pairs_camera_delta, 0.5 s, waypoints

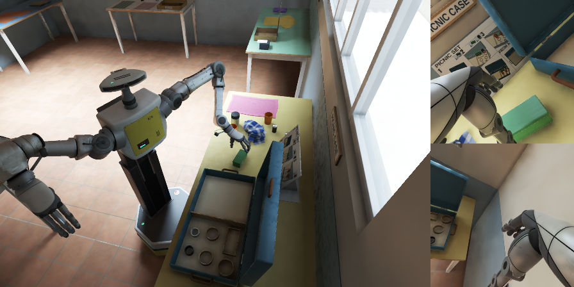R -467 222 758, 5 70 71, 76 44 -48, 104, tips 9 -10 133, 25 112 135, 7 113 135, -11 113 131. L 160 36 1650, 20 74 64, -86 -19 48, 104, tips 9 10 133, 25 -112 135, 6 -113 135, -11 -113 131. Base. Camera 1326, -5 -70 -71

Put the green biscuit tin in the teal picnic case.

R: position x=+0 y=+0 z=+0 rotation rx=+0.0 ry=+0.0 rz=+0.0 | L: position x=+5 y=+26 z=+22 rotation rx=+0.0 ry=+0.1 rz=+0.0 grip=-23 thumb thumb_x=+2 thumb_y=-14 thumb_z=+1 index index_x=+0 index_y=+14 index_z=+1 middle middle_x=+0 middle_y=+14 middle_z=+0 ring ring_x=+0 ring_y=+14 ring_z=+0 | base forward=+0 left=+0 turn_left=+0.0
